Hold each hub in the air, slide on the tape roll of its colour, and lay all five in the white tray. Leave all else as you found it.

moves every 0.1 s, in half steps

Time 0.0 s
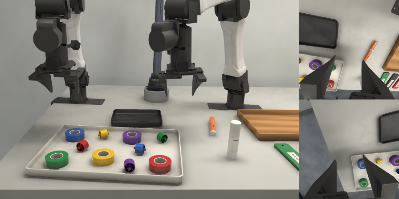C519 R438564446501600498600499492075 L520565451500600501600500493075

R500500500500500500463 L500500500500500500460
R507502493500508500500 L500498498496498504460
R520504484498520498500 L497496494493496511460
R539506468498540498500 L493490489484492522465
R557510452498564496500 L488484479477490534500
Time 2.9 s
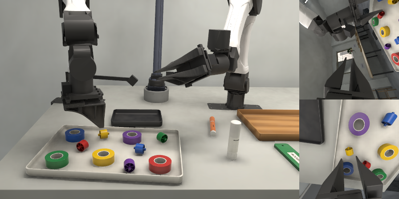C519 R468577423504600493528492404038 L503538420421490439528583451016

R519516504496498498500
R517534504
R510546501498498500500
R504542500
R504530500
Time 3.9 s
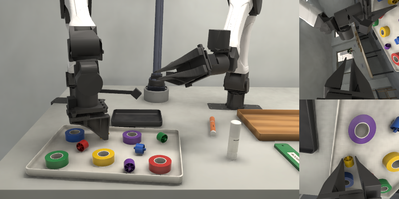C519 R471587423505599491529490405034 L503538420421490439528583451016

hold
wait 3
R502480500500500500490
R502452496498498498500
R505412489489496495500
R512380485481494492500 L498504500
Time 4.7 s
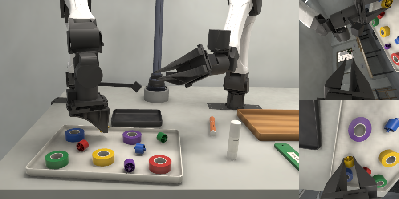C519 R471579423505599490530488405024 L503538420421490439528583451016

R521360468464488486500 L488500501500504500500
R531358453452482481500 L476494502498504502500
R537362448446478479500 L461490508496508502500
R541368450444478482500 L451490513496510500500
R549388469452482485500 L461492508498508500500
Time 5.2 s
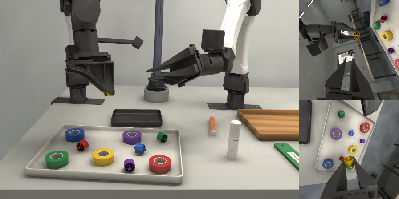C519 R477549413521589459537454419024 L498538421419490442525582449016

R556414492465486488500 L472496505
R549452509 L486500501500502500500
R534482515
R519496512
hold
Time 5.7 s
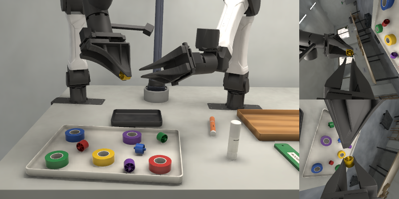C519 R488537413530578445539438432024 L493537422417489445524582448016

hold
hold
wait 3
L485502495500502500500
L475504491498506500500
L475504491
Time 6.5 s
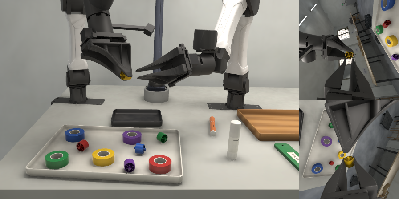C519 R488537413530578446540438432024 L491538422416489446523582448016

L481502490500504500500
L487498495
hold
hold
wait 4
L489502495502500498500
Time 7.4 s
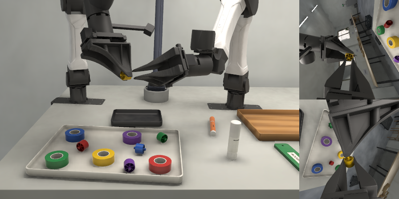C519 R488537413530578446540438432024 L489538420416489447522582447016

L485504491
L483504490502500496500
L485502489502498496500
L489500493502498498500
hold
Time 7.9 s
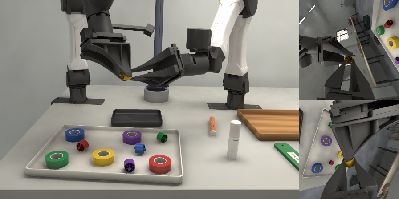C519 R488537413529578445540438432024 L486538418416491446524582448016

hold
L496502498500500500484
hold
hold
L498502496
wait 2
R502492502498498498520
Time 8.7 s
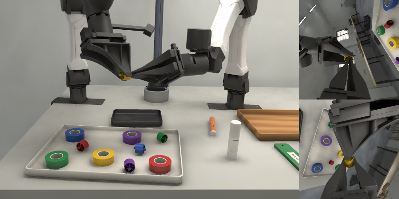C519 R488537413529578445539438432024 L486538418416491447524582448004

hold
hold
hold
R495494494500500498523
R480498484500500500500
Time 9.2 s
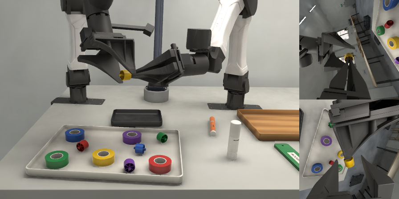C519 R487537412529578445539438432066 L486538418416491447524582448004

R464514467499494512500 L506502501500500498500
R451542451497482530500 L521500508498504498500
R454574444499464548500 L546500515489514495500
R471598449500450562500 L572500513477526492500
R483610455503442568500 L581498510469534489500
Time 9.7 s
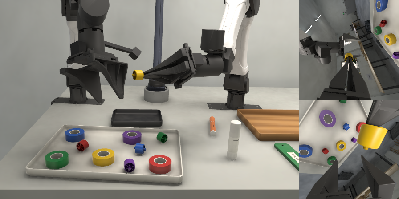C519 R479549402518584448570452446067 L494539420411491455522578441004

R482612460505440568500 L573496507469536489500
R487606467506448558500 L557496506473532491500
R492594481506464540500 L538494502481522496500
R495574492506478523500 L522498500488512497500
R499548494
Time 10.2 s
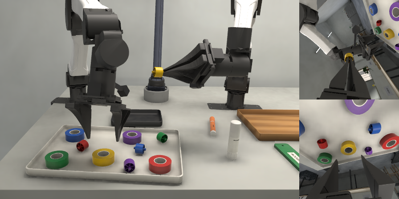C519 R476573394500589454597488477067 L507539421403491478511564424004

R500530498
L502498496
hold
hold
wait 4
R500520502
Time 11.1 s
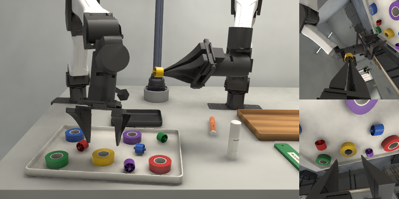C519 R476575394500589454597489478067 L507538421403491479511563423004

R502530504
R502542504
R502548504500498500500
R500542502
R502532504
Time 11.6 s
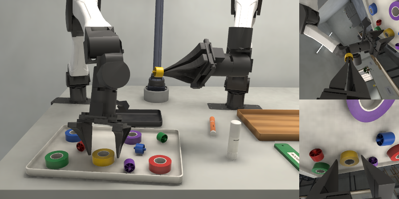C519 R476584394500589454597489479067 L507538421403491479511563423004

hold
hold
R500506500502500500500
R500506500502500500460
R504506502502498500460
R504504502500500500460
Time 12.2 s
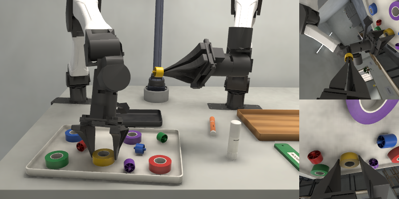C519 R476585394500589454597489479051 L507538421403491479511563423004

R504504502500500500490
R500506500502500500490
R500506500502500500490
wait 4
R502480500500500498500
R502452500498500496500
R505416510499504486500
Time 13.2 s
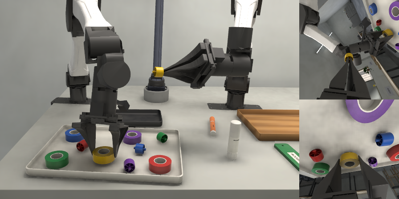C519 R476582394500589454597489479051 L507538421403491479511563423004

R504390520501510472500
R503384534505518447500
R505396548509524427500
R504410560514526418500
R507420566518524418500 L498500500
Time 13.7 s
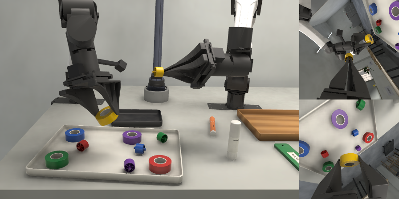C519 R477560402529586457582455465051 L507538421403491479511563423004

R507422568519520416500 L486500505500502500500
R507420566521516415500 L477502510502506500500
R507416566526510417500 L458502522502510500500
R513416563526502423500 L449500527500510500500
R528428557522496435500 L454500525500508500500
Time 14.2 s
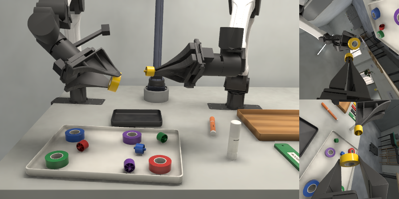C519 R478542419575556466530425442051 L501539425402491483507564423004

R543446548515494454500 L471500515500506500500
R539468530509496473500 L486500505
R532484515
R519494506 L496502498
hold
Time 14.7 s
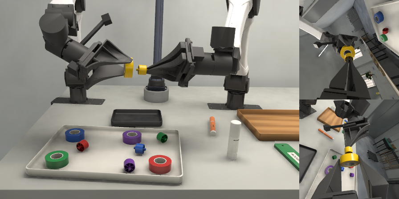C519 R487533427589537474511426434051 L497538428401490487504563423004

hold
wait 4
R506494503495510509500
R512494503493520515500
R512492501494522517500
R508494499495520513500
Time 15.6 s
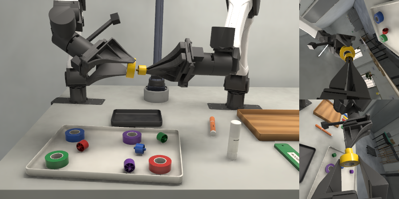C519 R489533427583543464510425434051 L496538428401490487504564423004

R504496500497514508500
hold
hold
hold
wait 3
R506496503
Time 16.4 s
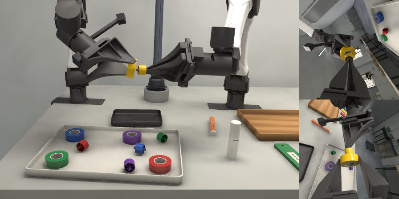C519 R489533427579546459509425434051 L496538428401490487504564423004

R513494505498502498500
R513496505
R510500501
R508502497500500500500
R508504495
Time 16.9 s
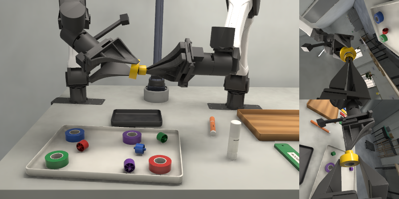C519 R491533427578546458508425434051 L496538428401490487504564423004

R505506493500496498500
R505506493501492494500
R506506495501486492500
R504502498503484490500
R506502499503482488500
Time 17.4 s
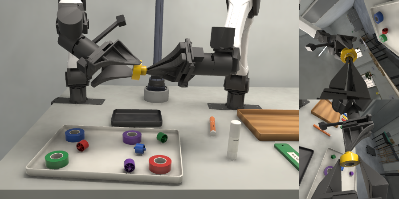C519 R492534426584542465509425434051 L497538428401491487504564423004

R510502503503482486500
R513502507503484486500
R513504509503490490500
R512502503502494498500
R516500500501496506500
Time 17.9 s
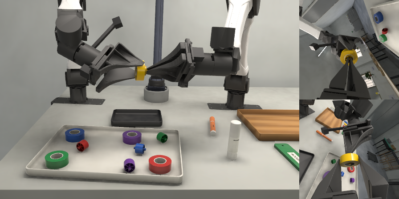C519 R494534428590536475511426434051 L497539428401491486505564423004

R521498504500500504500
R517494506498504500500
hold
hold
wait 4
R500496504498500498511
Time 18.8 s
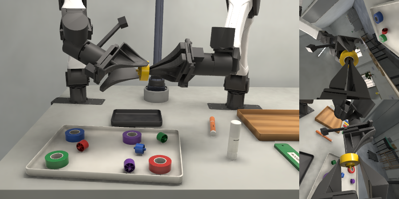C519 R497534428589537473510426434051 L497539428401491486505564423004

hold
hold
hold
R498498500500496500506
R493500495502488500500
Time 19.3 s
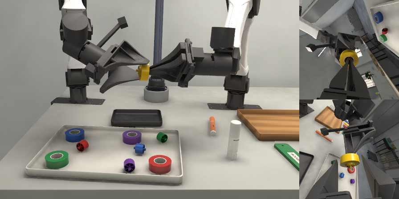C519 R496534428589536473510426434068 L497539428401491486505564423004

R489502491504478498500
R482504486507472493500
R481504488509472489500
R485500489507480489500
R489498493505488491500
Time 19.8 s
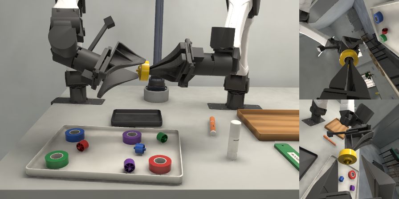C519 R493535426595532493520428434068 L497539428401491486505564423004

hold
hold
hold
R498502498502500500481
hold
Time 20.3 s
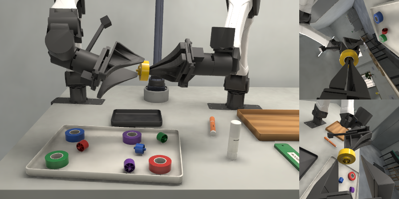C519 R492535426595530496520428434066 L497539428401491486505564423004

hold
hold
R502502498
R506502501500500500500
R504502502500500500486
hold
